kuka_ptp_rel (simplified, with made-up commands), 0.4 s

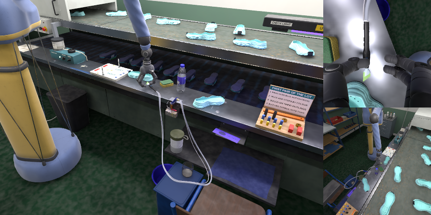R joints 45 98 -123 87 -13 9 -39, 105 -926 777, 0 1 -100, -54 84 1, 33, tips 0 -29 159, 15 27 160, -15 27 160. Torso joints 917. Base. Camera -1387 -1117 1562, 83 4 -55, 6 -100 1

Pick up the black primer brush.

PTP_REL {A1 -0.12, A2 -0.08, A3 -0.10, A4 -0.62, A5 0.21, A6 0.56, A7 -0.06}
GRIP(32.8)
